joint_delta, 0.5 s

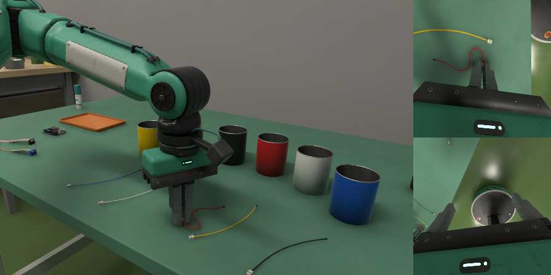R joints 112 10 -91 80 -69 97 -109, 576 46 222, 0 0 -100, 0 -100 0, 110. L joints 27 103 -36 134 93 -76 -31, 352 444 14, 1 0 -100, -92 -38 -1, 5. Torso joints 492. Camera 330 17 302, 13 93 -33, 99 -13 3

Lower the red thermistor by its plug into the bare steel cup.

L532521549461627436533495
